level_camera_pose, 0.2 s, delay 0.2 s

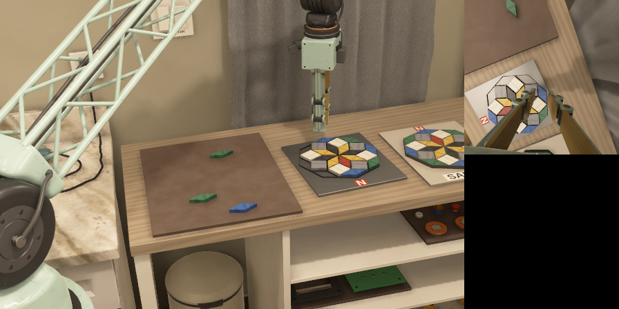R 198 712 1485, 0 100 1, 31 -1 95, 37. Camera 792, -3 48 88, 100 6 0
R550678621500600501531499595037

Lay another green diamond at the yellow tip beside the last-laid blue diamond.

R539677620500600500559500580037
